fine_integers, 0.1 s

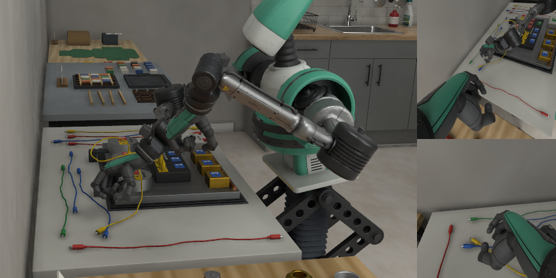R 568 159 71, 25 46 -85, 87 -49 -1, 11, tips 17 28 106, 18 65 107, 7 44 74, -10 41 66, -22 39 59. L 398 369 259, -42 -13 -90, -73 64 25, 11, tips 17 -28 107, 18 -66 108, 6 -43 74, -10 -40 66, -21 -39 59. Base. Camera 705 1623 680, -24 -93 -29, -97 24 4
56823,15865,7080,-23969,-13950,-6792,1125,1708,2838,10643,1752,6543,10744,664,4382,7400,-987,4067,6595,-2159,3914,5907,39751,36867,25867,11726,-24259,-960,1136,1744,-2813,10674,1756,-6568,10764,616,-4332,7378,-958,-4019,6607,-2144,-3881,5918,0,0,0

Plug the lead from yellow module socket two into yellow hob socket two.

57050,15989,3232,-24249,-13563,-7075,1134,1696,2831,10646,1667,6560,10745,663,4387,7415,-990,4071,6577,-2141,3911,5908,39691,36865,25829,11727,-24250,-960,1168,1742,-2818,10673,1722,-6558,10768,615,-4340,7397,-963,-4059,6604,-2125,-3882,5923,0,-5,-2
